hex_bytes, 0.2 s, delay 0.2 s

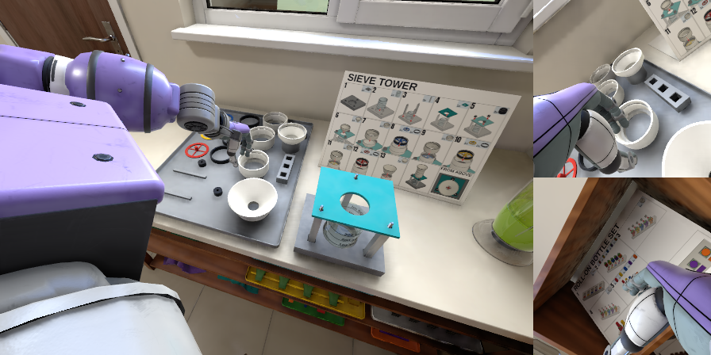R 331 405 -213, 61 0 79, 79 0 -61, 96, tips 15 -12 123, 21 106 124, 4 106 125, -13 107 122. L -74 392 452, -1 100 0, -43 0 -90, 36, tips 15 -22 124, 24 -72 125, 6 -72 125, -10 -40 66. Base. Head 50 46. Camera 499, 0 72 69, 100 0 0

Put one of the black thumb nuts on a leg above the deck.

80080080080080080000080080080080080080080080080080080080075B93992B7E67F781B9FF800800800800800800800800800800800800800800800800800
